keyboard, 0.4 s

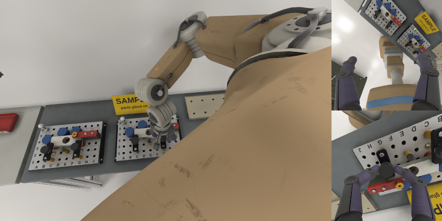R -12 633 227, 0 100 0, -96 0 28, 28, tips 0 -23 147, 0 22 147. L -343 194 129, 0 100 0, 66 0 75, 126, tips 0 75 146, 0 -74 147. Base. Head -49 60. Camera 721, 0 87 50, 100 0 0

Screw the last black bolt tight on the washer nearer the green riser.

R> a1 w1 q49 z14 thumb 0 -8 -1 index 0 6 0
